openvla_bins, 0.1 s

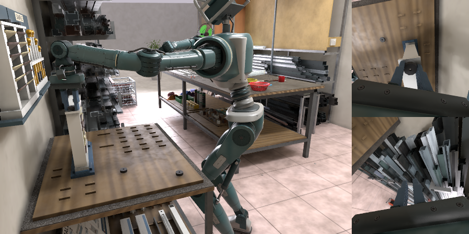R -208 -299 1575, -79 53 32, -59 -80 -13, 13. L -388 -38 959, 4 95 30, -100 2 5, 27. Base. Camera 532, -3 -95 -30

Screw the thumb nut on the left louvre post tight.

128 128 128 128 128 128 30 128 128 128 130 169 140 54 128 128 128
